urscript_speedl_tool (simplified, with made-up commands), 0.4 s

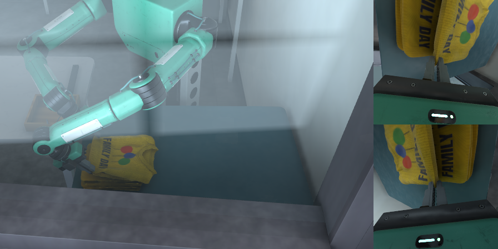R -313 1120 1102, 59 80 -7, -80 59 -4, 5. L -307 1119 934, 58 80 13, 81 -59 4, 6. Base. Camera 1230, 2 69 72, 100 -3 0

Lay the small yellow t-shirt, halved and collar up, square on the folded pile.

right: speedl(in_tool([-0.001, 0.025, -0.002, 0.06, 0.00, 0.02]), a=5)
right: rq_move(248)
left: speedl(in_tool([0.002, -0.025, -0.002, -0.05, -0.01, -0.02]), a=5)
left: rq_move(245)
set_base([0.000, 0.000, 0.000])
